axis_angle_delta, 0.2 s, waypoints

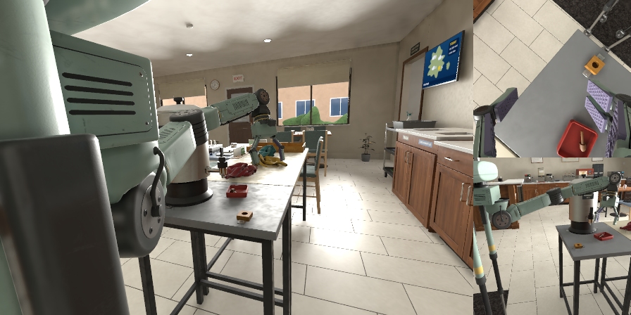R 836 -33 177, -24 -24 -94, -69 72 0, 100. Base. Camera 58 -265 338, 89 42 -18, 42 -91 -5

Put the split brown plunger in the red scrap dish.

done
